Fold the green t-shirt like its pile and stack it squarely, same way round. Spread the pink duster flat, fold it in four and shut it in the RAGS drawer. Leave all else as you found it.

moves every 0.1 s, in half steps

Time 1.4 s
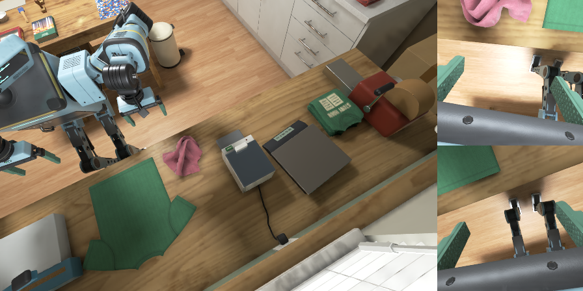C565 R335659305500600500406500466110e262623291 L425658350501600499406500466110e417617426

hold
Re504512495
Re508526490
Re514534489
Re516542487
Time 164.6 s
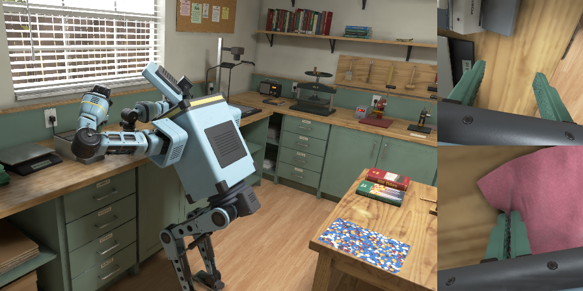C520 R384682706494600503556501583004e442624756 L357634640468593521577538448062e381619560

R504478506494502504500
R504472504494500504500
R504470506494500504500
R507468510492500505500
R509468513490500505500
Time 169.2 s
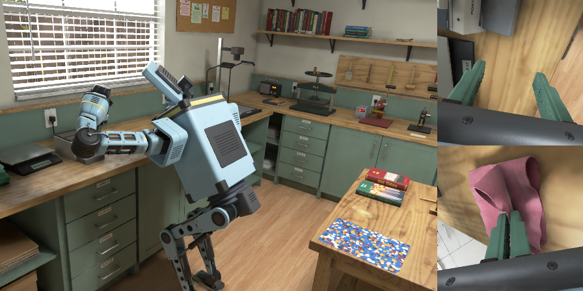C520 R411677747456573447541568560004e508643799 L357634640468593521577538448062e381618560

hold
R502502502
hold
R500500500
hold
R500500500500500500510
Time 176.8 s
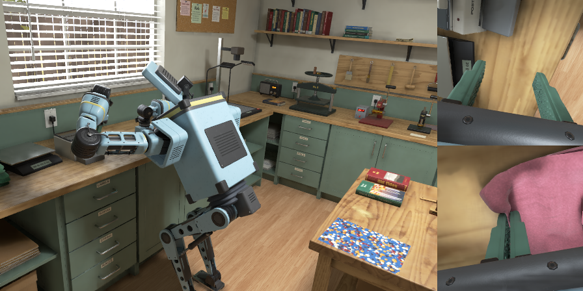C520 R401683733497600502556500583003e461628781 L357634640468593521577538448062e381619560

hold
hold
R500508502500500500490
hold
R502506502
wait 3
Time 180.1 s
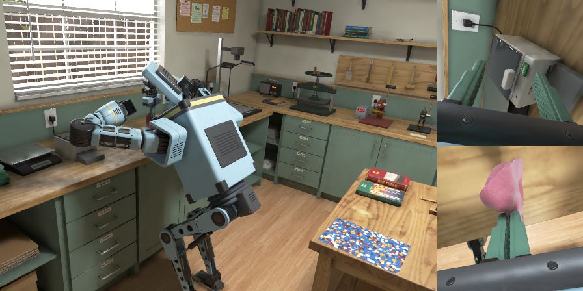C520 R412639747506599514555485582003e472598781 L358634683429551548542586472062e367618586

hold
R500500500 L500500500
hold
hold
hold
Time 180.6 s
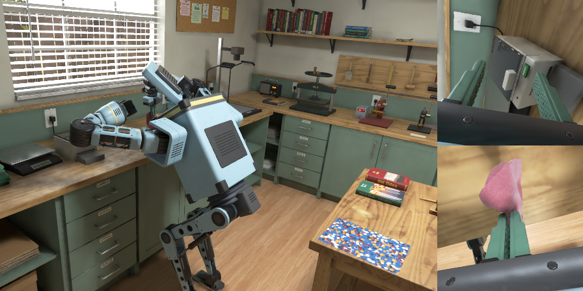C520 R413638747506599514555485582003e472598781 L358634683428550548542586472062e367618587

hold
hold
hold
hold
hold
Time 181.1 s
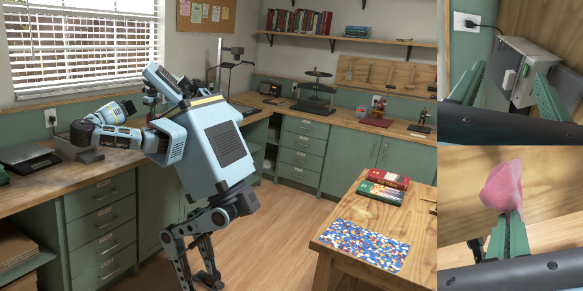C520 R413638747506599514555485582003e472598781 L358634683428550548542586472062e367618587

hold
hold
hold
hold
B500500501
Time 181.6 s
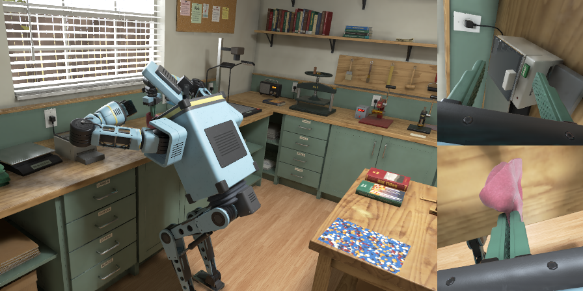C520 R413638747506599514555485582003e472598781 L358634683428550548542586472062e367618587

B501502506
B502503512
B503505519
B504507526
B504509533
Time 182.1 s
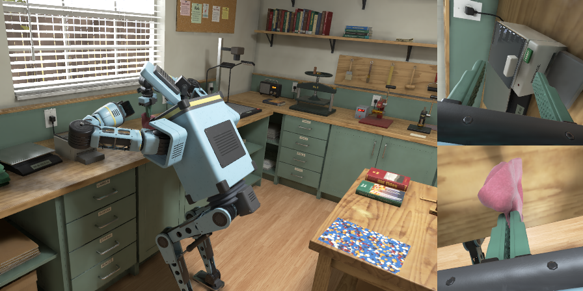C520 R405638741505599514550486585003e463598778 L354634675426550544543586474062e368618578

B505510539
B506512545
B507513551
B508515556
B508516560
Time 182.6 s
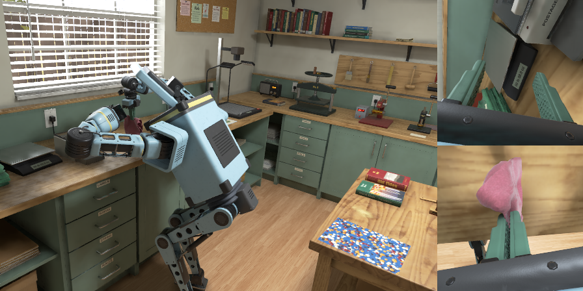C520 R384638719502599515534485593003e435598766 L346634644419550530547586482062e377618552

B508517565
B509518569
B510519573
B510520577
B510521580
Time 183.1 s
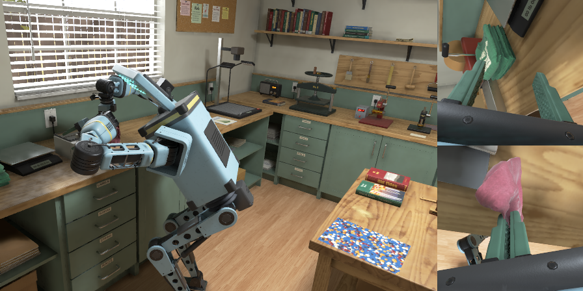C520 R361638680499599515508485599003e397598739 L344634598414550508550586495062e399618517

B510522581
B510522582
B511522583
B511522584
B511522583
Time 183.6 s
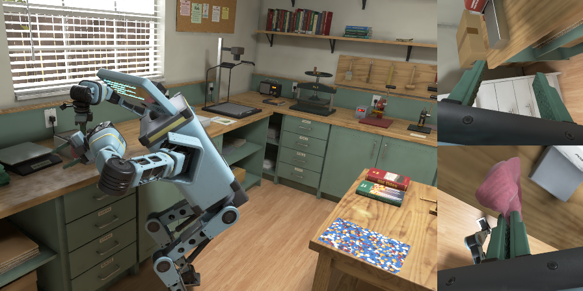C520 R348638628494599514477485596003e364598695 L358634545416550480549586511062e435618486

B510522582
B510522581
B510521579
B510520576
B510520574
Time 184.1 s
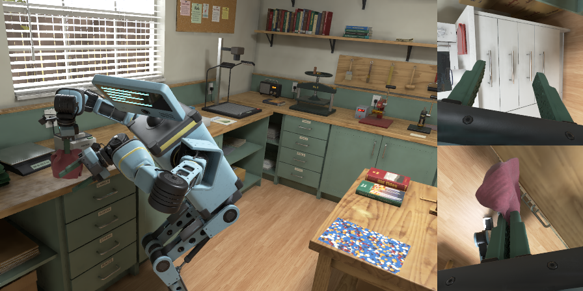C520 R352638577490599511449485585003e347598645 L387634500426550456543586526062e478618467

B509519570
B508517566
R500498502498500500500 B508516562
B508515556
R500500500 B507513551
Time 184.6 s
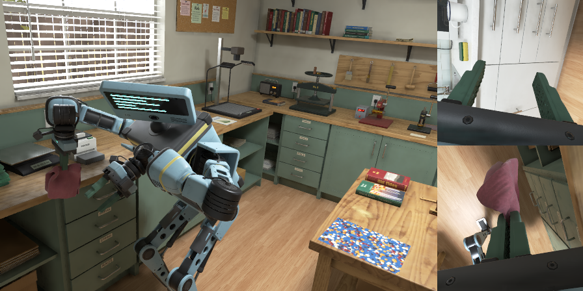C520 R367638537488599508430486570003e345598603 L419634472439550439536586536062e516618462

B506512546
B505510540
B505509533
B504507527
B503505521
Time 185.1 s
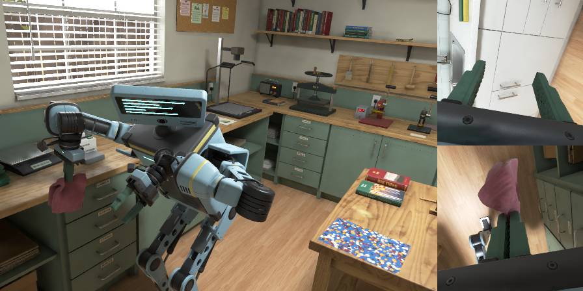C520 R380638516487599506420486559003e348598578 L441634459448550431530586540062e538618464

B502503514
B501502507
hold
hold
hold
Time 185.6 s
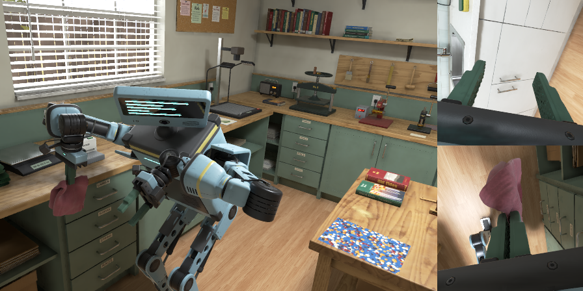C520 R382638513486599505419486557003e349598573 L445634457450550429529586541062e542618464

hold
hold
hold
hold
hold
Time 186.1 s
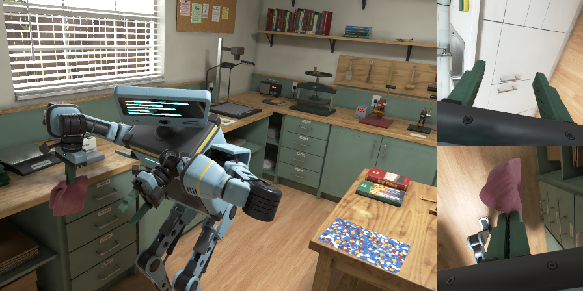C520 R382638513487599505419486557003e349598573 L445634457450550429529586541062e542618464

hold
hold
hold
hold
hold
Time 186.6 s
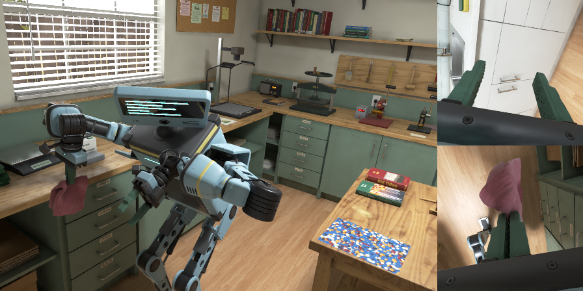C520 R382638513487599505419486557003e349598573 L445634457450550429529586541062e542618464

hold
L504498496502494506500
L508496493505488510503
L509496491505484512500
L509496491505482514500
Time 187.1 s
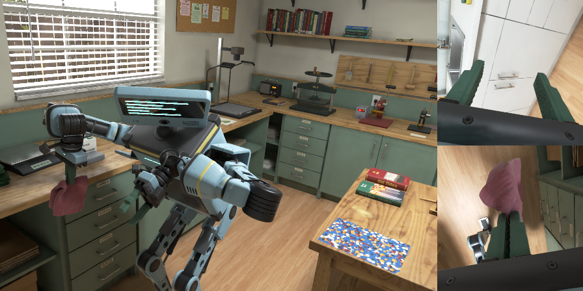C520 R382638513487599505419486557003e349598573 L447633456453549427521587545065e542618464

L509496489507482513500
L509494489507482513505
L511494489507480515500
L511494489507478517500
L513496487507478515500
